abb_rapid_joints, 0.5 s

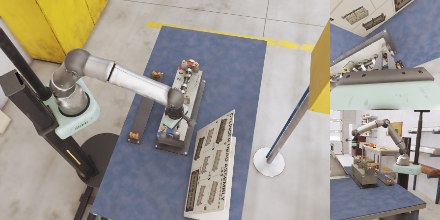R joints 69 32 19 85 -12 64 -155, 358 -472 215, 0 -1 -100, -96 -30 0, 12. Torso joints 574. Base. Camera 64 -971 1347, 23 46 -86, 83 -55 -7
MoveAbsJ [69.0,32.4,19.1,85.2,-11.6,64.2,-154.8], vmax, fine, tool0;
g_MoveTo 12.2;
Set_torso [574.2];
Set_base [0.0,0.0,0.0];

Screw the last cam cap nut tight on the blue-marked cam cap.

MoveAbsJ [69.0,33.1,18.9,86.1,-11.8,62.6,-154.6], vmax, fine, tool0;
g_MoveTo 0.4;
